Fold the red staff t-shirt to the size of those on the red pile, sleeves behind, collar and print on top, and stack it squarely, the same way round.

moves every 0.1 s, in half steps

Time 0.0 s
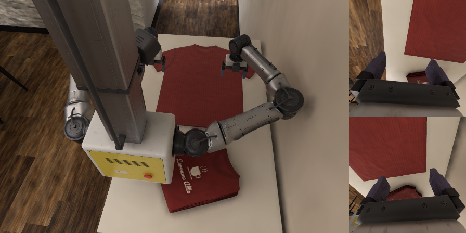C555 R567716464500600500599500487094e603682391 L468712473500600500599500487094e388677468

hold
R486502497500498500500 L485502501500496500500
R464506494500492500495 L465506504500492500495
R443510491500488500500 L447512507500488500500
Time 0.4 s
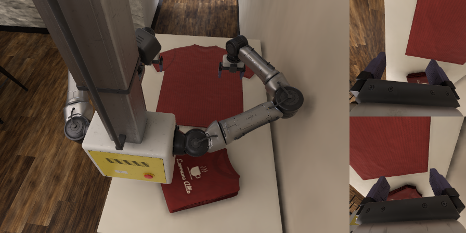C555 R563717463500600500600500490094e602682392 L464713474500600500600500491091e384677468

R433512491500486500491 L436514506500488500491
R428512490500484500500 L431514508500486500500
R423514488500484500488e483482530 L427514510500484500496
R416516486500484500500 L421516510500482500500
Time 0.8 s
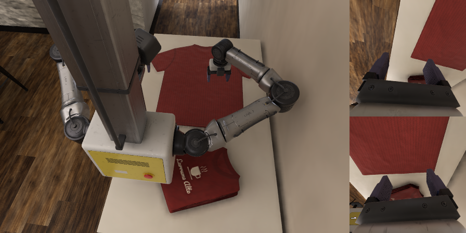C555 R549720461501600500600499500081e600680398 L451715475500600500600500500081e370680465

R410516486498482501496 L416518509500480500496
R407516485499480503500 L412518509498480501500e422514467
R405516486501480502496 L410518510499480503496e422512462
R403518484500480500500 L408518510501480502500e424520460
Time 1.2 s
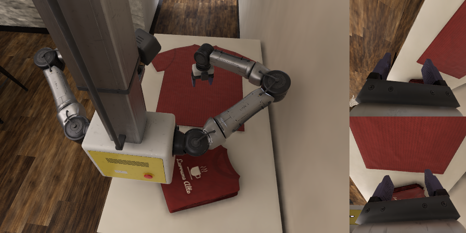C555 R526724457500600500599500516073e593676408 L429720477500600500599500517073e353684458

R401518485500478500495 L406520511500480500496e421524454
R399518486500478500500 L404520512500480500500e426522450
R398518484501478502496 L404520512500478500496e431518446
R400516483499480503500 L406520511500478500500
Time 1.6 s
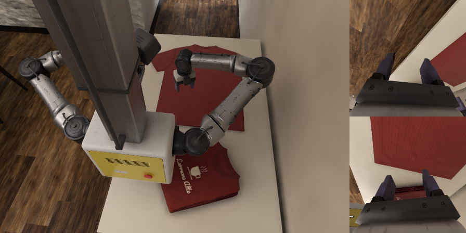C555 R507727454500600500595500530064e581672422 L411724480500600500595500530065e337689447

R403516484498480501496 L408518510500480500496
R403516486500480500500e422486560 L410518510501480502500
R407516485500480500497e420486555 L412518511501480502496
R412516485500482500500e422492550 L416518509500482500500
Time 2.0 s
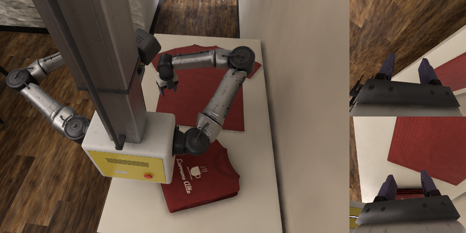C555 R484731450501600500589499546057e565669435 L389728482500600500589500546057e325694435

R417516488501482502497e423498545 L420516508500482500497
R421514488501482502500 L424516509500482500500
R428512488500484500500 L431514508500484500500
R435510490500486500500 L437512508500486500500
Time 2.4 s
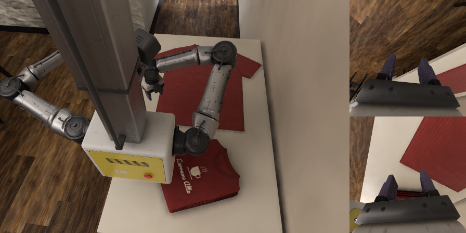C555 R467734448501600500582499557054e548669444 L373731484501600500582500557054e318697426

R441510490501488502500 L445510507501488502500
R459508494499492503500 L463508505501492502500
R482504498500496500497 L485504501500496500497
L498502501500500500497
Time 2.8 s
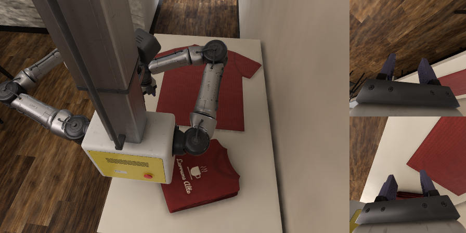C555 R460735447500600500579500561054e539670448 L367733484500600500579500561054e316699422

R503498501500500500500 L500500500500500500497
L500500500
R500500500
hold
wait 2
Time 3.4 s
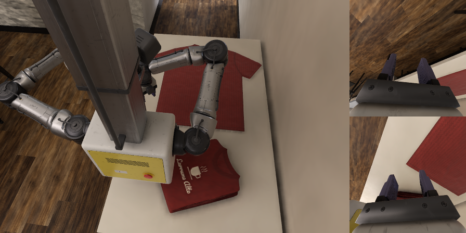C555 R460735447500600500579500561051e540670448 L367733484500600500579500561051e316699421

B505500500
B517500500
B528500500
B529500500
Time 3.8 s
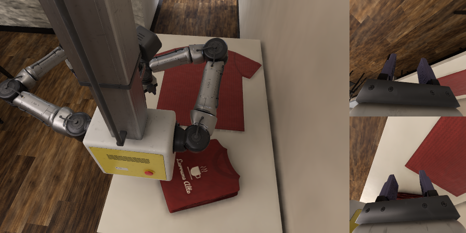C555 R461736450500600500579500561051e540670454 L367733488500600500579500561051e317699428

B518500500
B505500496
B498500488
B498500477
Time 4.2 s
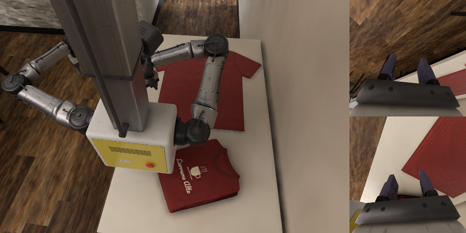C555 R463735457500600500580500560051e542670457 L370733496500600500580500560051e318699434

B499500465
B500500454
B501500445
B501500438
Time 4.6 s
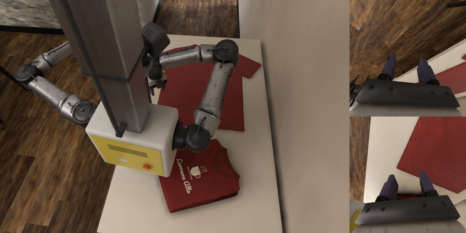C555 R472735457500600500586500551051e553670445 L384733505500600500586500551051e328699452

B500500432
B500500427
B500500423
B500500420
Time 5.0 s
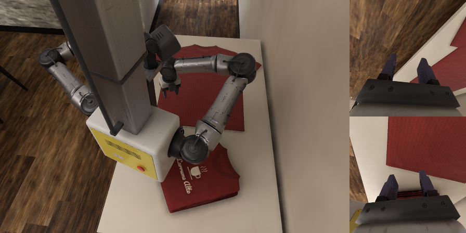C555 R492735451500600500596500529051e566670423 L418733519500600500596500529051e348699478

B500500421
B500500423
B500500426
B500500430
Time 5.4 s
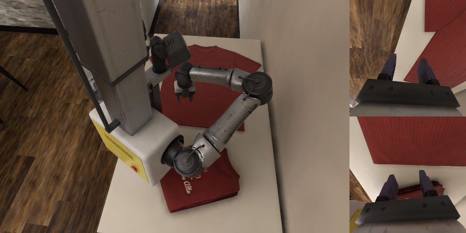C555 R509735441500600500600500506051e575670397 L453733524500600500600500506051e375699501

B500500437
B500500445
B500500454
B500500464
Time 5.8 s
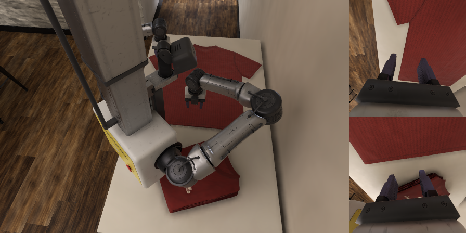C555 R519735432500600500600500490051e578670376 L476733523500600500600500490051e398699513

B500500475
B500500486
hold
hold
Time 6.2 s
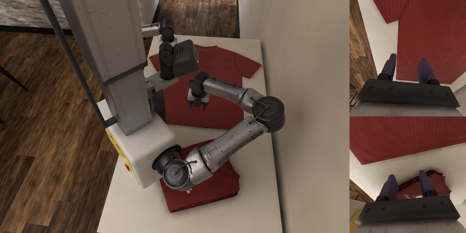C555 R523735428500600500599500484051e578670370 L486733522500600500599500484051e406699516

hold
hold
hold
R479510506 L489510517
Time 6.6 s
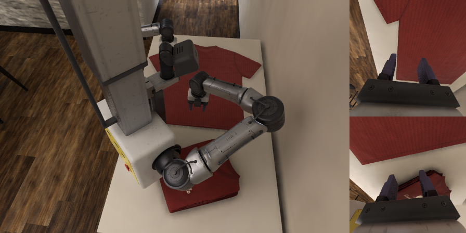C555 R523735428500600500599500484051e578670371 L486733522500600500599500484051e405699516

R455522512 L476520534
R439530518 L466526547
R434532518500498500500 L465530549500498500500
R434534518 L465532551
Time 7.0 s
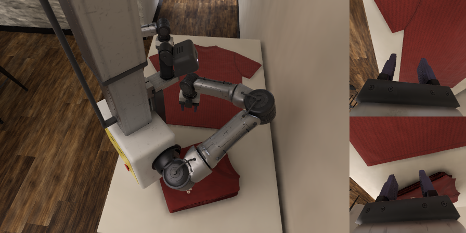C555 R513740431500600500599500484051e572672382 L481737529500600500599500484051e400701514

R434536518 L465534551
R430538519 L464538554
R432538518500498500500 L463540556500498500500
R436540517e452516554 L466540553
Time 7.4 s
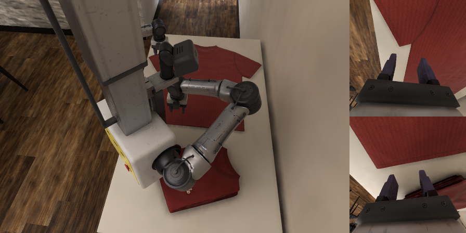C555 R496749435500600499599499485051e562676395 L472746542500600499599500485051e396703513

R440540516501498502500 L469540550
R445540512 L472540546
R452540509500498500500 L475542543502498499500
R460538508 L480542537
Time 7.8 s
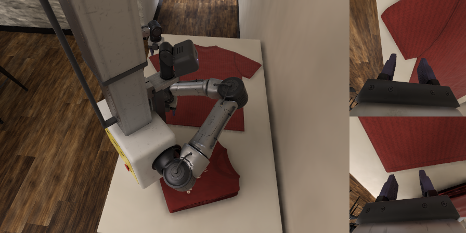C555 R484758438500600499599500486051e552681405 L466755552500600500599500486051e395705512

R466536506 L483542534
R470536505 L486540531
R474534503 L487540528
R477532502e485532516 L488538526
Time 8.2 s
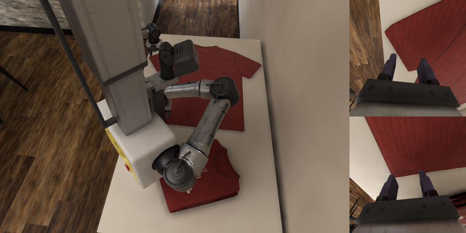C555 R478766439500600499599500487051e546686410 L462764559500600500599500487051e396707513

R482530502e494548513 L491536522
R484528502e501548508 L494532517
R487524500e498542507 L495530515e511500507
R492522501e501536504 L496526512
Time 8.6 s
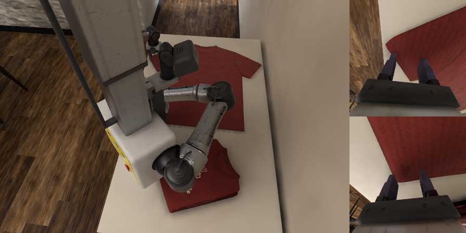C555 R474771439500600500599500487051e545696412 L461771563500600500599500487051e398708513

R496518501e504528501 L499520509
Re502518499 L499514504
R500502500 Le503500501
hold
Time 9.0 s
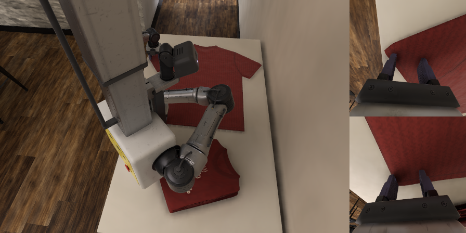C555 R473774439500600500599500487051e545700413 L460775565500600500599500486051e399708514

hold
R500502500
hold
R500502500 L500502500
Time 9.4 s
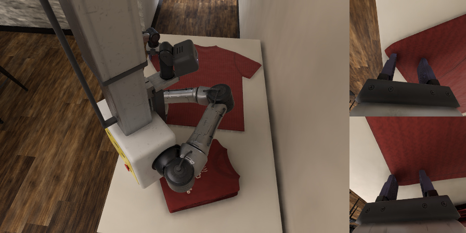C555 R473774439500600500599500487051e545700413 L460774564500600500599500487051e399708514

R500508500 L500508500
R500512500 L500512500
R500510500 L500512500
R500508500 L500510500
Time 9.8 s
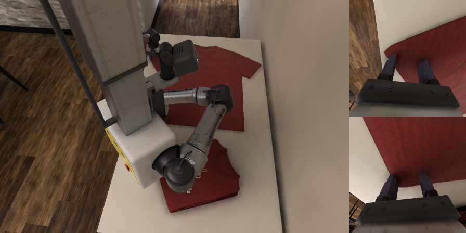C555 R473776439500600500599500487051e545701413 L460776565500600500599500487051e400708514

L500508500
hold
hold
R501504497 L499506498
L499506498500500500500
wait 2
L499504498
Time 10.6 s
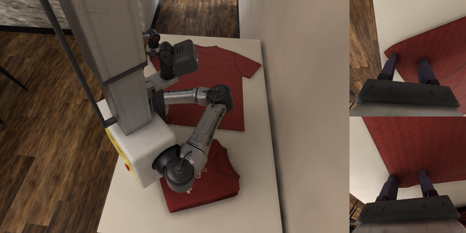C555 R473776440500600500599500487051e545701413 L460776565500600500599500487051e400708514

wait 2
L499506498
hold
R500504500500500500490 L499506498500500500492
R500504500500500500490
R501504497501500502490
hold
R499504498
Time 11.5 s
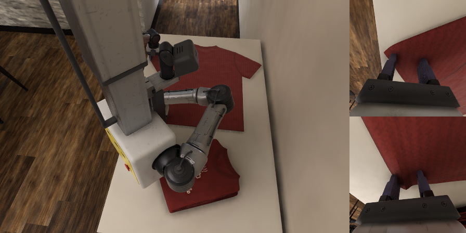C555 R474776440500600500599500486041e545701413 L461776565500600500599500487051e400708514

R497504499500500500504
hold
hold
hold
hold
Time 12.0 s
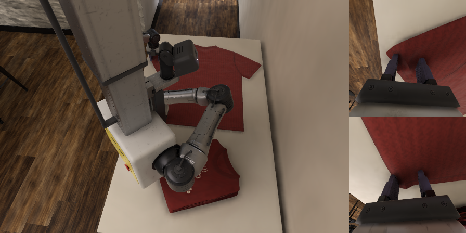C555 R473776440500600500599500486045e545701413 L461776565500600500599500486043e400708514

R501506497500500500490 L499506498500500500494
R503506497500500500490 L501506497
R506504498500500500490 L504506499500500500493
R509506497 L506506498
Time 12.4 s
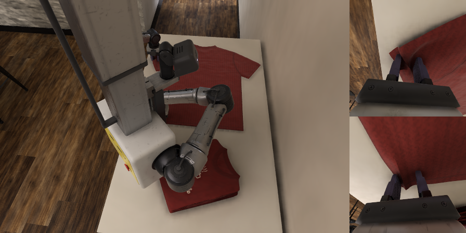C555 R474776440501600500599499486035e545701413 L461776565500600500599500486031e400708514

R508506497501500502490 L507506495500500500493
R508504497 L507506495
R507506495500500500490 L505506496500500500493
R507506495500500500490 L505506496
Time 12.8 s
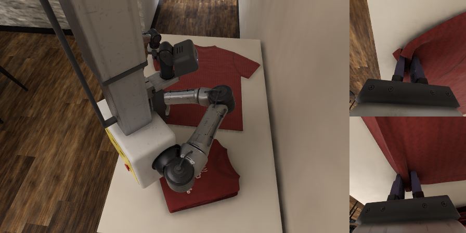C555 R476776439500600500599500486017e546701412 L462776565500600500599500486017e401708514

R505506496500500500492 L505506496500500500494
R506506498 L507506495
R508506497500500500496 L508506497500500500496
R509506497 L508506497
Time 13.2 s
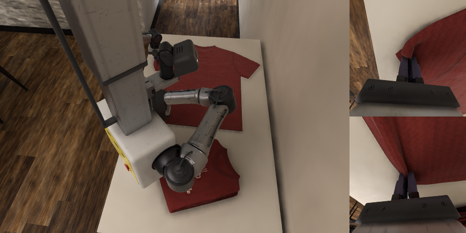C555 R476776439500600500599500486006e547701412 L464776564500600500599500487006e402708515

R509506495 L507506495500500500495
R509506495 L507506495
R509506497 L507504495
R509506497 L508506497
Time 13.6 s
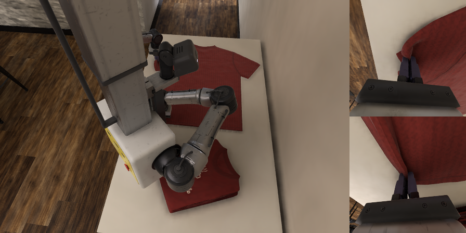C555 R478776439500600500599500486006e548701411 L465776564500600500599500487004e403709515

L508506497
hold
hold
hold
R505500496501500502500 L502492495
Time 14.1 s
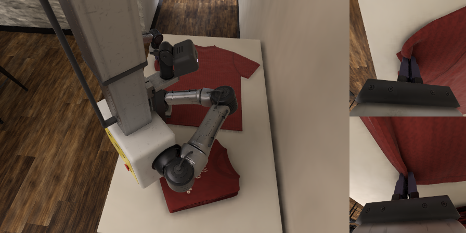C555 R478776439500600500599500486006e549701411 L465776564500600500599500487004e403709515

R505496496502498506500 L503478497
R503490497501498508500 L506468498
R502486499502500510495 L506462500498500501500
R503486501502500510500 L506456500
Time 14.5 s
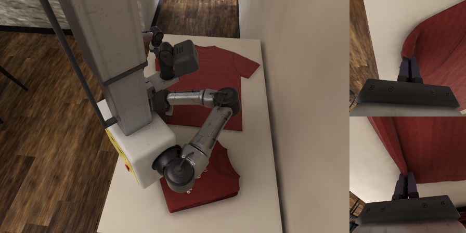C555 R479774439495600501599506487005e552701408 L466770564500600500599500487004e403707515

R504486501502500512500 L513454500
R504484499502500512500 L518454498
R506482498500500513500 L524452496501500502500
R508482499500500513500 L526452497501500504500
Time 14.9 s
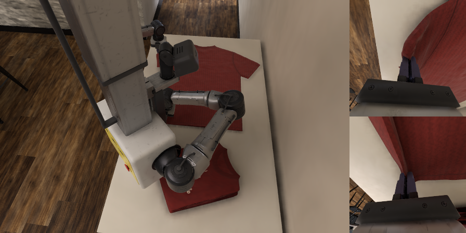C555 R479771438487599502598513487003e557702405 L469761563500600500599500487004e404705516

R510484498503500514500 L531454497
R510484498503500514500 L538454494499500504500
R512484498501500515500 L542456493499500504500
R515484499501500515500 L547458494500500506500e546480509
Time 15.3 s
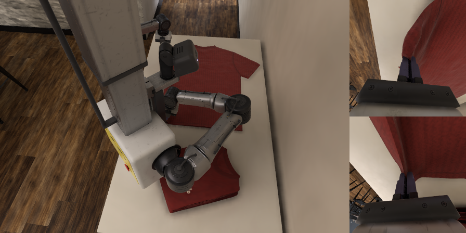C555 R482767438476597503596524488003e563703400 L478750562496600500599504487004e411703517

R515486499502500516500 L549462495500500506500e550480509
R514488497501500515500 L553466493502500506500e554480508
R516490496503500514500 L557472492503502508500e558486507
R516492496503500514500 L557476492501502508500e563486504
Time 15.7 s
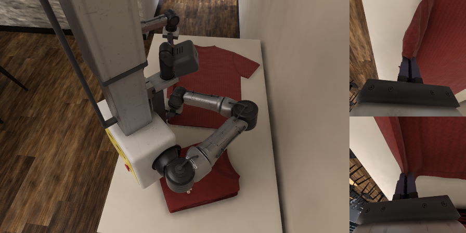C555 R485765438467594504594533488003e569706394 L487743561492600501599508487004e422699519

R518492498501500515500 L559480491501500508500e565484502
R516494498501500515500 L557484492502500510500e566488499
R515492499503500514500 L557488492502500510500
R515496499502500512500 L553494493501500508500
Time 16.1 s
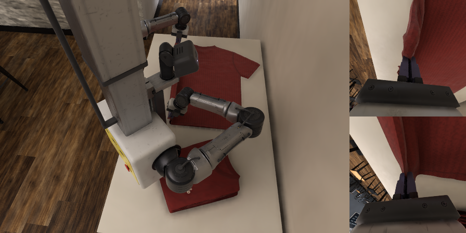C555 R489763437456590506589544489003e575710388 L501739559485599501598515487004e437696519

R514500497500500511500 L550498492501500508500
R512500498500500511500 L547500494503500509500
R513500500502500510500 L543502495503500509500
R512500498502500510500 L538504494501500508500
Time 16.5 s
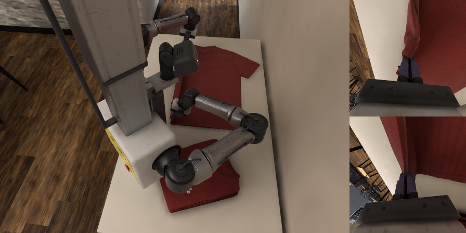C555 R491763437450586506585551489003e578713383 L512738558478598503597522487004e450696517

R510500498501500508500 L532506495500500506500
L520504497
R500500500501500502500 L506500500501502502500
hold
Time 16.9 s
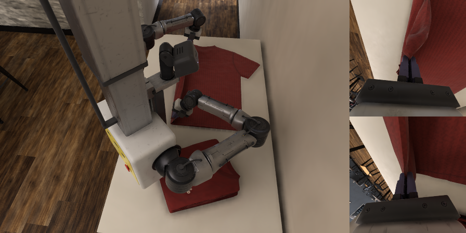C555 R493762437447584507584554489003e579715380 L516739557475597503596525487004e456696516

hold
hold
hold
L500500500
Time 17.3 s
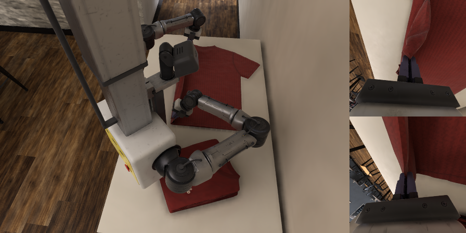C555 R493762437447584507584554489003e579715380 L516739557475597503596525487004e456696516

hold
hold
hold
hold
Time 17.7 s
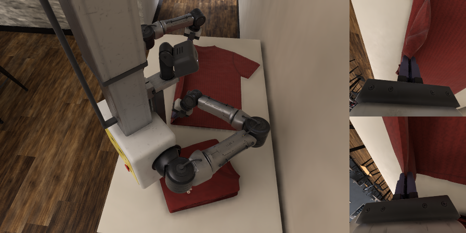C555 R493762437447584507584554489003e579715380 L516739557475597503596525487004e456696516

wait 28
L498500501
R498500501 L494500502500498500500 B500500498
R496500501500498500500 L489500504 B500500496
R495500504 L483500506500498500500 B500500494
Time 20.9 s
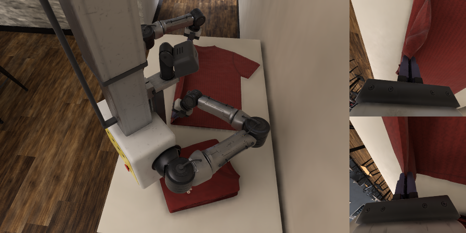C555 R493762437447584507584554489003e579715380 L516739557476597503596525487004e456696516

R493500505500496500500 L479500508501496502500 B500500492
R491500505e491498512 L475500507501496502500 B500500490
R489500504501496502500e491498512 L471500508500496500500 B500500489
R487500505501494502500 L467500510500494500500 B500500487
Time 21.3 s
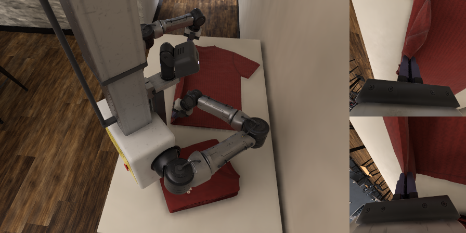C555 R493762437447584507584554489003e578715379 L516739557475597503596525487004e455696518

R488500507500494500500 L464500511498494501500 B500500486
R486500509500494500500 L460498513498494501500 B500500484
R484500508500494500500 L456500514500494500500 B500500483
R484500508501492502500 L454500513501494502500 B500500482
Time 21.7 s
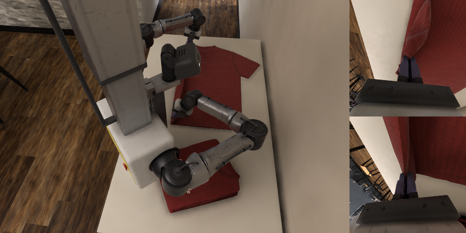C555 R493763437447584507584554489003e576715377 L516739557475597503596525487004e454696519

R482498509501492502500 L450500514501492502500 B500500481
R482500509500492500500 L448500515500492500500 B500500479
R483500511500492500500 L447500517500492500500 B500500478
R481500511500492500500 L444500516500492500500 B500500478
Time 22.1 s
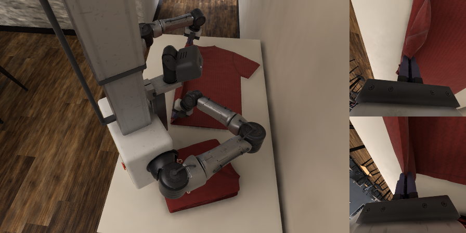C555 R493763437447584507584554489003e573716374 L516739557475597503596525487004e454697521

R478500510500492500500 L440500518500490500500 B500500477
R476500511500490500500 L439500518500490500500 B500500476
R479500512501490502500 L439500518500490500500 B500500476
R479500512501490502500 L439500518501492502500e446498503 B500500476
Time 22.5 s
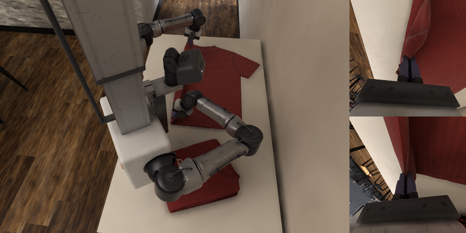C555 R493763437447584507584554489003e570717371 L517739557476597503596525487004e453698523

R478500510500490500500 L439500518499492503500 B500500476
R478498510500490500500 L439500518498490501500 B500500475
R479500512500492500500 L439500518500490500500 B500500475
R478500510500492500500 L439498518500490500500 B500500476
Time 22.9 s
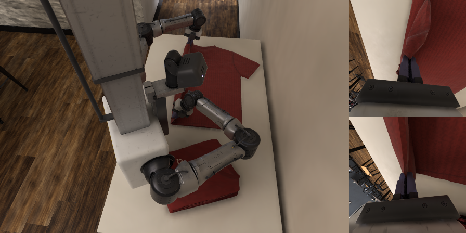C555 R493762437447584507584554489003e566718368 L517739557475597503596525487004e453699525

R478500510500490500500 L439500518500490500500 B500500477
R479500512501490502500 L441500519500492500500 B500500477
R481500511501492502500 L443500519501492502500 B500500477
R483500511500492500500 L445500518501492502500 B500500478
